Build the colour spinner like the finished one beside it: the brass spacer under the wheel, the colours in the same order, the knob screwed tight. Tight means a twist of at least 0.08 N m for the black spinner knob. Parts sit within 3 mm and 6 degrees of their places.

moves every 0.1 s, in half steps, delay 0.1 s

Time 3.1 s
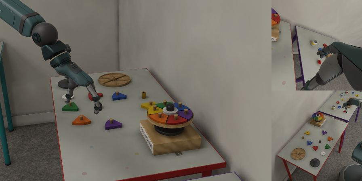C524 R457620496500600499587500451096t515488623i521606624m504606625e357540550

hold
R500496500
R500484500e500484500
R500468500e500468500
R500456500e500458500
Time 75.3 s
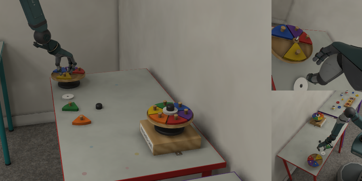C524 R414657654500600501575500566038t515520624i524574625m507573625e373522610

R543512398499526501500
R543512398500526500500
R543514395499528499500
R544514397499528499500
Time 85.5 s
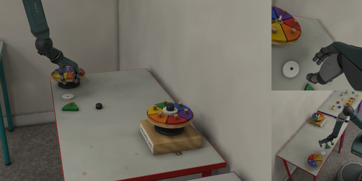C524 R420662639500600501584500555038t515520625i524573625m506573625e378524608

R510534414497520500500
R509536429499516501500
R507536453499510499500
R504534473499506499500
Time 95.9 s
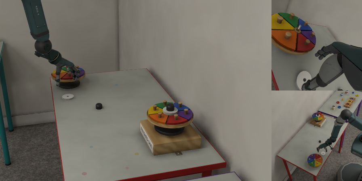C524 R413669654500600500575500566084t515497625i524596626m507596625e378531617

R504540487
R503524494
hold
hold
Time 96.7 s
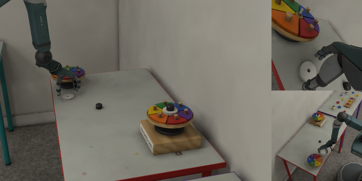C524 R414679650500600500577500564073t515502625i524591626m506590625e384539620

R500526500t500510500i500490500m500495500
R500522500500500500500t500503500i500496500m500495500
R500514500t500503500i500496500m500495500
R500506500t500503500i500497500
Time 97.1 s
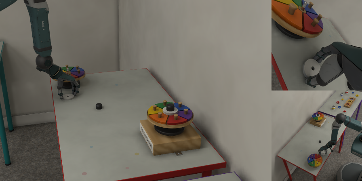C524 R414684650500600500577500564055t515512625i524581626m506581625e387544622

Rt500499500m500499500
Rt500503500i500499500m500499500
Rt501507499i500498499m500497499
Rt501511499i500497499m500496499
hold
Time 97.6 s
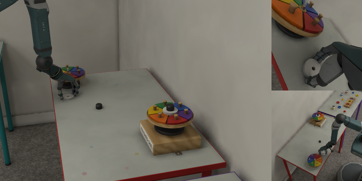C524 R414685650500600500577500564052t515513624i524580625m506580625e387544622

Rt500511499i499494499m500493499
R500492500
R500480500
R499462501i500495500
R494446506500498500500
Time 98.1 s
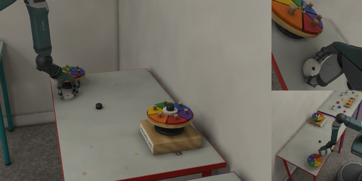C524 R414682650500600500577500564051t515513624i524579625m506579625e385540621

R487432518500494500500
R480422531500490500500
R472424551500486500500
R466430568500482500500
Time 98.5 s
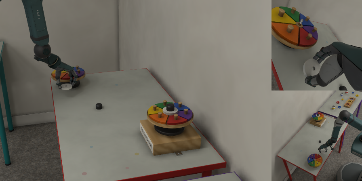C524 R412669653500600500574500567051t515513624i524579625m506579625e378531618

R469442585499482501500
R477454596499482501500
R487470600500484500500
R497482599500486500500
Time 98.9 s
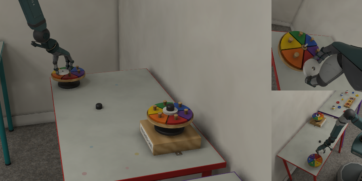C524 R406657670500600499565500576051t515513624i524579625m506579625e367523618

R504494586500490500500
R510502569503494500500
R510512544
R507518524
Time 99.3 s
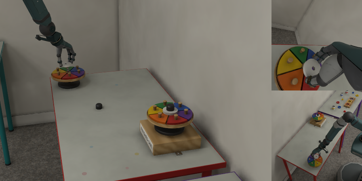C524 R408655688500600499559501581051t515513624i524579625m507579625e366527624

R501514510
hold
hold
R501498499
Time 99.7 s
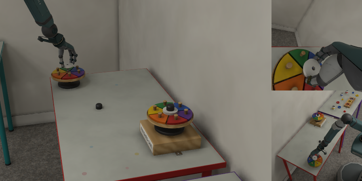C524 R408657691500600500558500581051t515513624i524579625m507579625e367530627

hold
hold
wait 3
R500500500497498500500
R500502500
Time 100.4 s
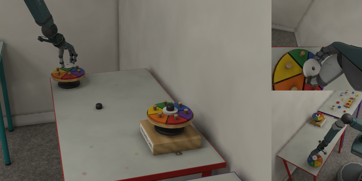C524 R409657691500600500558500581051t515513624i524579625m507579625e367530627

R500506500497498500500
R500508500497498500500
R500514500
R500520500
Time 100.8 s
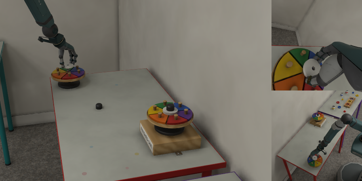C524 R409658691500600498557502582051t515513624i524579625m507579625e368531627

R500526500
R500528500
R500524500
R500518500
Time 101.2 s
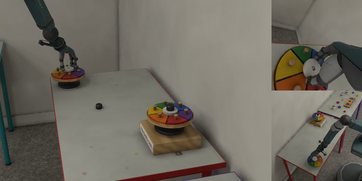C524 R409663691500600498557502582051t515513624i524579625m507579625e369534630

hold
Rt500510499
hold
Rm500495499
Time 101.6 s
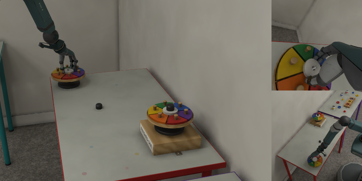C524 R408666691500600498557502582051t515513624i524578625m507579625e370536631

Rt500507500i499497500m500496500
Rt500503500i500499500m500499500
Rt500499500i500501500m500501500
R500498500t500497500i500503500m500503500
R500496500t500496500i500505500m500505500
R500488500
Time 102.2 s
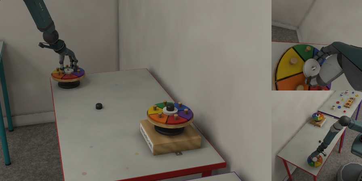C524 R408666691500600498557502582054t516511625i524580626m507580625e370536631

R501478499501502499500
R500470497503502500500i500502500m500502500
R499466499503502500500t499500500
R500478500t500501500
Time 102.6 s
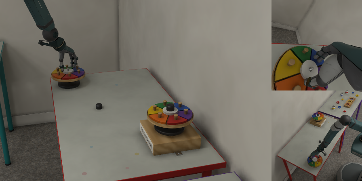C524 R409661691500600499557501582061t515508625i524584626m507584625e369533629

R500492500
R500500500
hold
hold
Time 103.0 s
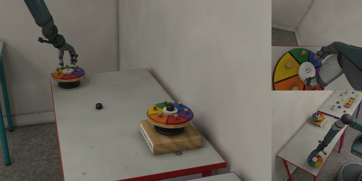C524 R409659691500600500558500582061t515509625i524585626m507585625e368531627

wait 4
Rt500499500i499501500m500499500
Rt500495501i498506501m499488496
Rt500488500i495514500m498470481
Rt500483499i494515499m499463462
Rt500484498i494514498m501473459
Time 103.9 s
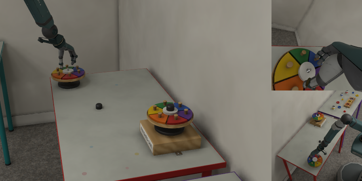C524 R408659691500600500558500582063t515501625i521595626m505563614e368531628

Ri496508498m501488472
hold
Rm500499494
Ri499500500m500500495
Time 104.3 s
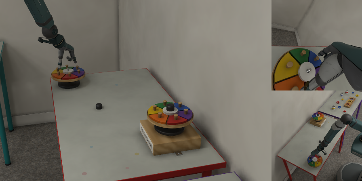C524 R408659691500600500558500582072t515488623i516605624m506543579e368531628

R503498494500502500500t500516501i499489501
R510492484500504500500
R521490470500508500500t500514501i500487501
R531492455500510500500t500511500i500487500
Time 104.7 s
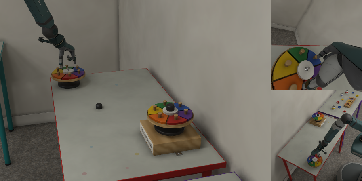C524 R410658689500600500559500580053t515502624i515595625m506544574e368530627

R542498441500514500500t500507500i500494500
R551504427500518500500t500506500i500495500
R558508419500520500500t500502500i500498500
R561510414500522500500t500505500i500493500m500500498
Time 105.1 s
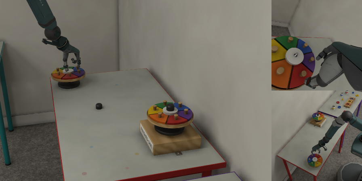C524 R420658674500600500570500572039t515510624i515585625m506544574e373528619

R562514412500522500500t500501500i500498500m501500500
R561514414500522500500t500506500i500495500m500500499
R562516412499522499500t500498500i500501500m500500501
R562518412499522499500t500498500
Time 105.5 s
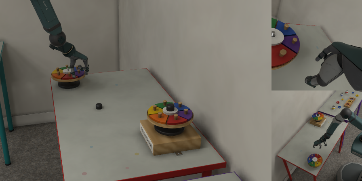C524 R432661656500600500580500559033t515514625i515581625m506544573e381529612

R562520412500522500500
R561522414500522500500
R561524414499522499500
R558528414499520499500
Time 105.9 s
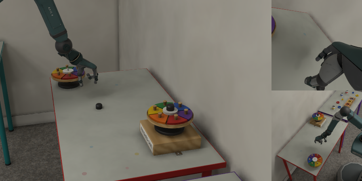C524 R445666638500600500589500546037t515511624i515582625m506544574e389533605

R554530421500520500500
R547532431500518500500
R535534448499512499500
R523534466499506499500
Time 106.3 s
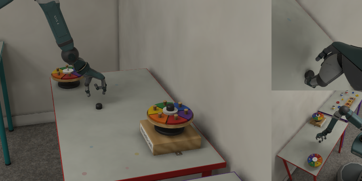C524 R453672625500600500594500535037t515511624i515582625m506544574e395537600

R513526482500504500500
hold
hold
hold
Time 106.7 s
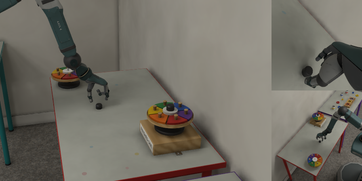C524 R456676622500600500595500533037t515511624i515582625m506544574e399542598

hold
R500512500t500505500i500495500
R499522499
R500530500i500495500
R500532500t500504500i500495500
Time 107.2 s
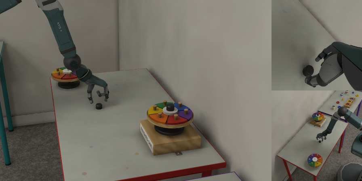C524 R455678622500600500595500533032t515514625i515579625m506544574e400543598

R500526500t500504500i500495500
R500516500i500495500
R500508500t500504500i500495500
Rt500504500i500495500
